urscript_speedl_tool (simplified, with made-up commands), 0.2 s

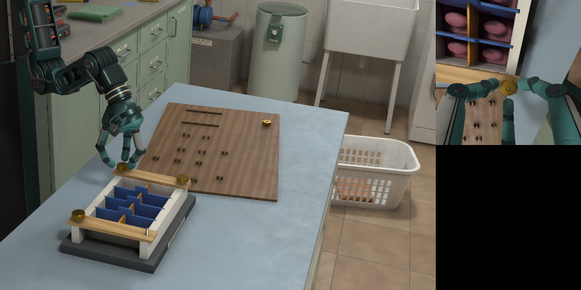R -179 701 1326, 0 100 -1, -82 1 57, 34, tips 0 -26 152, 22 13 152, -22 13 152. Base. Camera 800, 3 44 90, 100 -8 0

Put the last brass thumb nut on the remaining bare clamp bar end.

speedl(in_tool([-0.001, -0.014, -0.171, 0.35, 0.05, 0.00]), a=5)
rq_move(198)
set_thumb([0.000, -0.011, 0.007])
set_index([0.021, 0.012, 0.010])
set_middle([-0.021, 0.013, 0.010])
set_base([0.000, 0.000, 0.00])
